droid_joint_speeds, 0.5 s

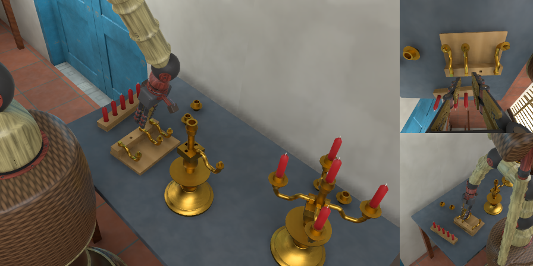R joints 3 3 71 82 38 37 -137, 458 79 854, -8 37 -93, -98 -20 0, 28. Torso joints 294. Base. Camera -22 -741 1700, 48 53 -70, 77 -64 4

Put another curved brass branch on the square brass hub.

[0.00, 0.16, 0.09, -0.15, 0.07, -0.10, -0.10, 1.00, 0.000, 0.000, 0.000, 0.000]
